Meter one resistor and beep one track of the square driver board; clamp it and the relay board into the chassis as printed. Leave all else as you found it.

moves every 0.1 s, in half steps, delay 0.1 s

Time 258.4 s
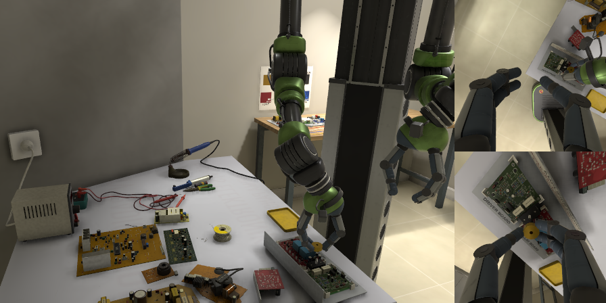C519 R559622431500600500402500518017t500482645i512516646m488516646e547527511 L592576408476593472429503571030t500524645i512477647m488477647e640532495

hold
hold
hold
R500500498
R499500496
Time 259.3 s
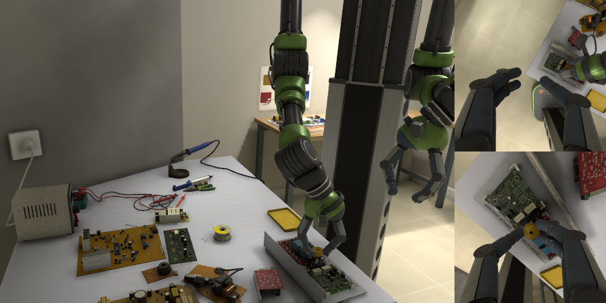C519 R558624428500600500402500519017t500482645i512516646m488516646e547525507 L592576408476593472429503571030t500524645i512477647m488477647e640532495

R500504500
hold
hold
R500500502
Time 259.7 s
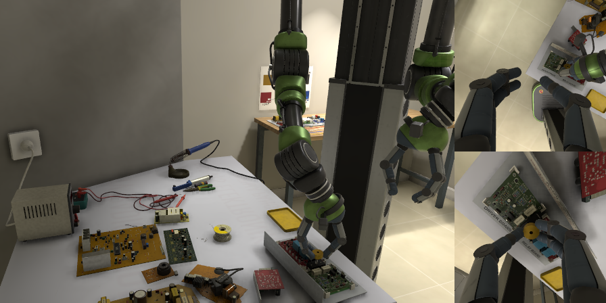C519 R558625428500600500402500519017t500482645i512516646m488516646e546525505 L592576408476593472429503571030t500524645i512477647m488477647e640532495

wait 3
R500502502
R500506502
R500510502
R499510502
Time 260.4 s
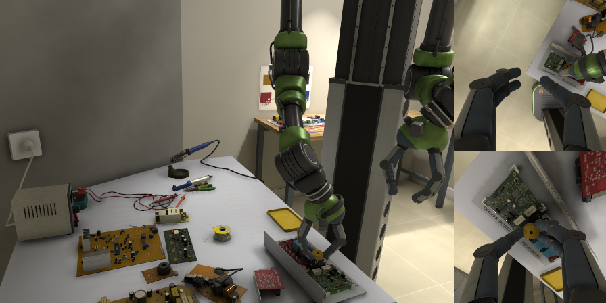C519 R558625428500600500402500519017t500482645i512516646m488516646e546524505 L592576408476593472429503571030t500524645i512477647m488477647e640532495

R499512502
R500512502
R500508502
hold
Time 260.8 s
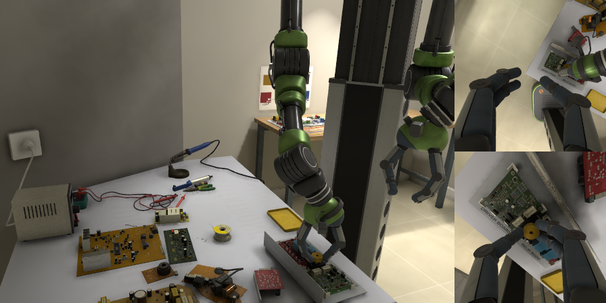C519 R558627428500600500402500519017t500482645i512516646m488516646e546523503 L592576408476593472429503571030t500524645i512477647m488477647e640532495

hold
hold
Rt500507498i500494499m500494499 Lt500496500i500504500m500504500
Rt500502499i500498499m500498499 Lt500495500i500505500m500505500
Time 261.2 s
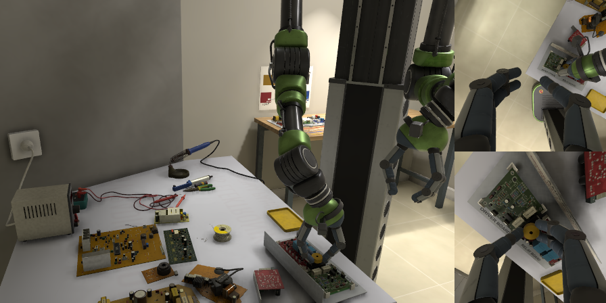C519 R558628428500600500402500519017t500482645i512516646m488516646e546523502 L592576408476593472429503571030t500524645i512477647m488477647e640532495

Rt500499500i500501500m500501500 Li500505500m500505500
Rt500498500i500502500m500502500 Lt500498500i500502500m500502500
Rt500498500i500502500m500502501 Lt500493498i500506498m500506498
Lt500497499i500502499m500503499
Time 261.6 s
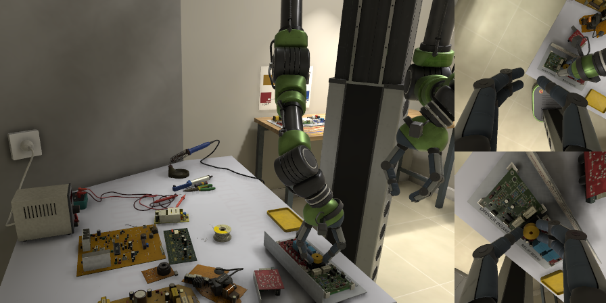C519 R558628428500600500402500519020t500480645i512518646m488518645e546523502 L592576408476593472429503571020t500520645i512482647m488482647e640532495

Lt500492497i500507498m500507498
R500498502m500502501 Lt500502501i500498501m500498501
R500492502 L499500502
R500474502 L495504505502496500500
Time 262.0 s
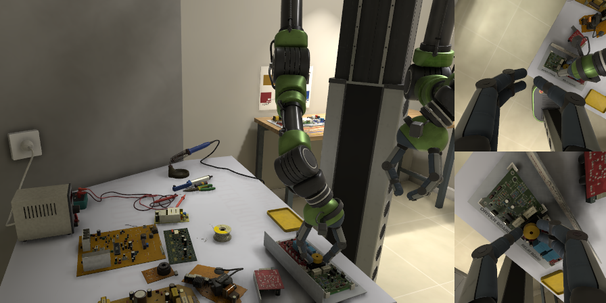C519 R558627428500600500402500519022t500479645i512519646m488518646e546523502 L592576408476593472429503571012t500515644i512486646m488486646e640532495

R499454504m500502500 L487510507504490499500
R489434523497500503500m500500499 L471524516508478500500
R477426549495502505500i500502500 L456538521510466499500
R461432584492506510500t500499500m500501500 L443548527514458498500
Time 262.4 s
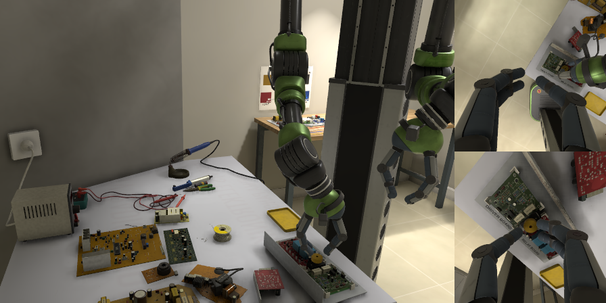C519 R558621429500600499402500519023t500479645i512519646m488520646e547526508 L590578409478594473425502566018t500518645i512483646m488483646e641532495

R450444612489508513500 L437554528516454498500
R442456628487510516500m500501501 L435554529516452498500
R439462635488510518500 L435556527516452498500
R437464636488512518500 L435556527516452500500
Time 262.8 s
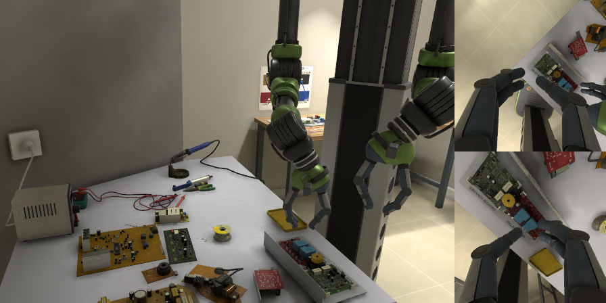C519 R550612445493600494403495523025t500478645i512521646m488521646e548533532 L581586413486596476411499546018t500518645i512483646m488483646e645532495

R437468636486512518500 L435556527516452500500
R440474637486512518500 L437556526516450500500
R440482639486512518500 L437556526516450500500
R440490639486512520500 L439556528516450500500
